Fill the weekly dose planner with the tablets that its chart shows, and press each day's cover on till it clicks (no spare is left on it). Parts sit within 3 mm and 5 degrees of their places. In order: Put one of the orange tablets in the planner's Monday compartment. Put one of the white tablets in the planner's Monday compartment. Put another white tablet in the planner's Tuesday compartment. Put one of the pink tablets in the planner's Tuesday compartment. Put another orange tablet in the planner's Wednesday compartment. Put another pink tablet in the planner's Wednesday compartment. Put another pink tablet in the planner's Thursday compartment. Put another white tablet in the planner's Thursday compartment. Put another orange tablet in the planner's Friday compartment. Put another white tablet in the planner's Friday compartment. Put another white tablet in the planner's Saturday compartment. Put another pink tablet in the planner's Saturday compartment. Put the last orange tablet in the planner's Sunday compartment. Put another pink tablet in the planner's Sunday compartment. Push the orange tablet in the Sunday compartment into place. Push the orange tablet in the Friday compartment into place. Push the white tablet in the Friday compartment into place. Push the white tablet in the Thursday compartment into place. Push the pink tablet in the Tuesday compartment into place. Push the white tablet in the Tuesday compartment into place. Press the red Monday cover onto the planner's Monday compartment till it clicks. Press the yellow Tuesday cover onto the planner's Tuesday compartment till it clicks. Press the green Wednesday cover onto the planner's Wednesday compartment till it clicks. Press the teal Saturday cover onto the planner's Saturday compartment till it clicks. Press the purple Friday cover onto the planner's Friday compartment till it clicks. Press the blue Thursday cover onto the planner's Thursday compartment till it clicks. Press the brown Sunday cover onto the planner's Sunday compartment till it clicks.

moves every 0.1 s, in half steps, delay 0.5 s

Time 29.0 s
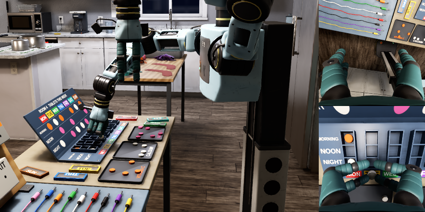C515 R435629611481598503514500599006t519489608i519511607m481513608r481487608e487539663 L480542491500600500496500600112t519566631i519434631m481434631r481566631e549495458

R497516503
hold
hold
hold
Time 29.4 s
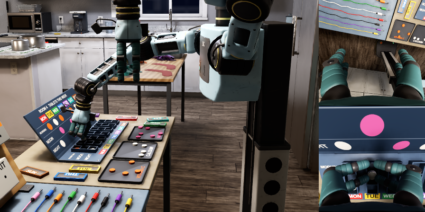C515 R416633614481598503514500599006t519489608i519511607m481513608r481487608e483544654 L480542491500600500496500600112t519566631i519434631m481434631r481566631e549495458

R504502501t500501499i500499499m500496497r500504497
R507502503t500502499i500498499m500495497
R507502503r500505497
hold
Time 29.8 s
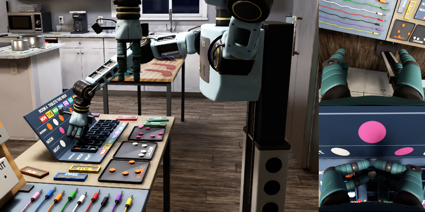C515 R414635614480598503514500599006t519489608i519511607m481513608r481487608e482547651 L480542491500600500496500600112t519566631i519434631m481434631r481566631e549495458

Rt500499501i500501501m500497498r500503498
Rt500496502i500504502m500499500r500501500
Rt500495502i500505503m500501501r500499501
hold
Rm500502501r500498501
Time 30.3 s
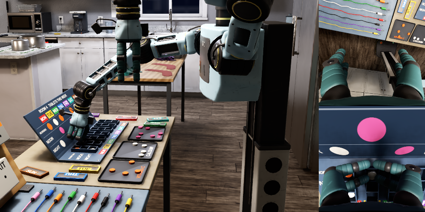C515 R415636614480598503514500599003t519490607i519509606m481513608r481487608e482547651 L480542491500600500496500600112t519566631i519434631m481434631r481566631e549495458

Rm500501500r500499500
Ri500501500
Rt500498500i500502500m500502500r500498500
R502488502
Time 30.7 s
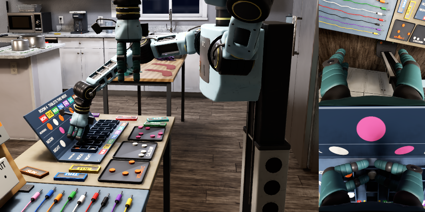C515 R415636614480598503514500599010t519487608i519513608m481513609r481487609e482547651 L480542491500600500496500600112t519566631i519434631m481434631r481566631e549495458

R505478503t500496500i500505500m500504500r500496500
R519472512i500504500
R540474524
R571478544
R595480559
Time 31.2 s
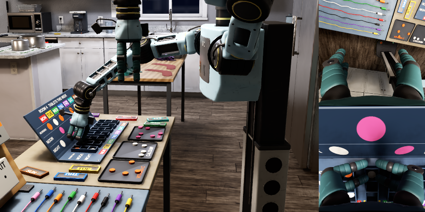C515 R415636614480598503514500599013t519486609i519514609m481515609r481485609e482547651 L480542491500600500496500600112t519566631i519434631m481434631r481566631e549495458

R611484568
R616490571e564472597
R618496571e568480590
R618500571e582498585
